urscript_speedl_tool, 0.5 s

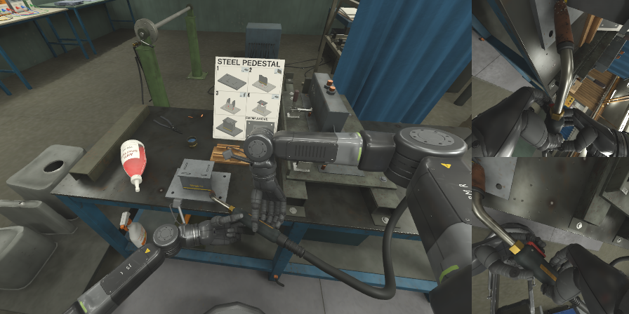R 64 498 245, -19 56 -81, 52 75 40, 31, tips 14 24 124, 18 69 126, 4 69 125, -12 70 121, -28 64 109. L 28 517 279, 84 -54 1, -50 -79 -37, 50, tips 14 -11 125, 24 -78 126, 6 -73 126, -10 -40 66, -21 -39 60. Base. Head -8 42. Camera 610, 0 70 71, 100 0 0

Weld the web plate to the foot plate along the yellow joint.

speedl(in_tool([0.000, 0.000, 0.000, 0.00, 0.00, 0.00]), a=5) # right
rq_move(214) # right
set_thumb([0.000, 0.000, 0.000]) # right
set_index([0.000, 0.000, 0.000]) # right
set_middle([0.000, 0.000, 0.000]) # right
set_ring([0.000, 0.000, 0.000]) # right
set_little([0.000, 0.000, 0.000]) # right
speedl(in_tool([-0.001, 0.000, 0.000, 0.00, 0.00, 0.00]), a=5) # left
rq_move(141) # left
set_thumb([0.000, 0.000, 0.000]) # left
set_index([0.000, 0.022, 0.000]) # left
set_middle([0.000, -0.003, -0.001]) # left
set_ring([0.000, 0.000, 0.000]) # left
set_little([0.000, 0.000, 0.000]) # left
set_base([0.000, 0.000, 0.000])
set_head([0.00, 0.00])
